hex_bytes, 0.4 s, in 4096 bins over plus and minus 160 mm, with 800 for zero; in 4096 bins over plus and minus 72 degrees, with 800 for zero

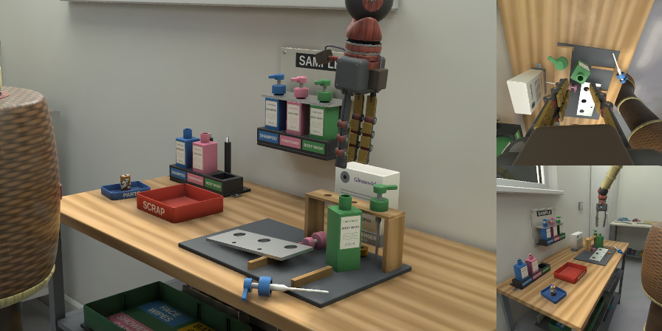R 189 286 1284, -7 100 7, -62 1 -79, 45. Base. Camera 517, 0 23 97, 100 -1 0

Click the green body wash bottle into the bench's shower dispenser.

7C48178A57ED8726D8A7D800800800
